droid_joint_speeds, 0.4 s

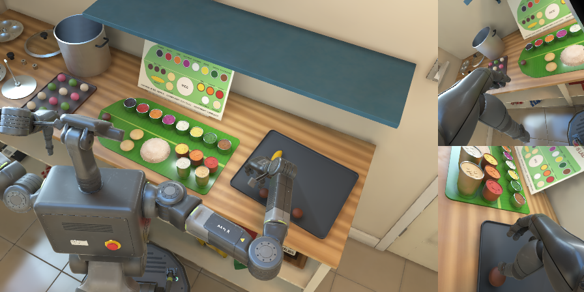R joints 93 125 -85 117 120 -61 -48, 262 -499 77, 1 1 -100, 85 53 2, 52, tips 15 13 124, 23 80 125, 6 80 125, -10 40 66, -22 39 60. L joints 153 49 -65 136 126 -107 94, 222 157 325, 0 0 -100, -100 0 0, 96, tips 15 12 123, 21 -106 124, 4 -106 125, -13 -107 122, -28 -104 102. Torso joints 185. Base. Camera -517 -369 1307, 60 1 -80, 5 -100 3

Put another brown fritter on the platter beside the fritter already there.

[0.05, 0.07, -0.11, -0.27, 0.12, -0.12, -0.33, 0.46, 0.000, 0.000, 0.000, 0.000, 0.000, 0.000, 0.000, 0.000, 0.000, 0.000, 0.000, 0.000, 0.000, 0.000, 0.000, 0.00, 0.00, 0.00, 0.00, 0.00, 0.00, 0.00, 0.00, 0.000, 0.000, 0.000, 0.000, 0.000, 0.000, 0.000, 0.000, 0.000, 0.000, 0.000, 0.000, 0.000, 0.000, 0.000, 0.000, 0.000, 0.000, 0.000]
